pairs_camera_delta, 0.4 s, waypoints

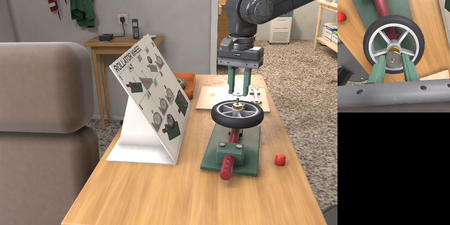R 195 -62 876, 4 91 41, -86 -18 47, 30. Camera 457, -4 -91 -41

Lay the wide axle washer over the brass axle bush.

position x=+0 y=+2 z=+2 grip=-30
